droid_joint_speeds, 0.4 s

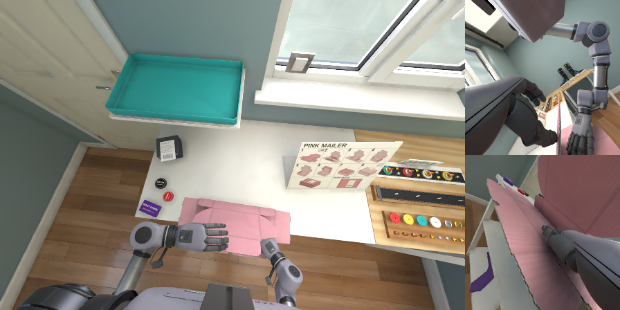R joints -46 1 84 -76 34 47, 137 -127 739, 23 20 -95, 72 63 30, 30, tips 55 104 74, 30 143 97, 5 154 101, -20 144 98, -44 122 85. L joints -44 15 127 -90 76 84, 133 51 1029, 4 -65 -75, -5 75 -66, 60, tips 15 -9 125, 24 -84 125, 5 -85 126, -14 -85 122, -36 -85 109. Torso joints 637. Base. Head 7 69. Camera 216 7 1644, 36 4 -93, 12 -99 0

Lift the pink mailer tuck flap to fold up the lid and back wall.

[0.00, 0.00, 0.00, 0.00, 0.00, 0.00, 0.85, 0.000, 0.000, 0.000, 0.000, 0.000, 0.000, 0.000, -0.004, 0.002, 0.000, 0.000, 0.000, 0.000, 0.000, 0.000, 0.72, 0.03, -0.12, 0.10, 0.05, 0.57, 0.37, 0.000, -0.002, -0.002, 0.000, 0.000, 0.000, 0.000, 0.000, 0.000, 0.000, 0.000, 0.000, 0.000, 0.000, 0.000, 0.000, 0.000, 0.000, 0.000, 0.00, 0.00]
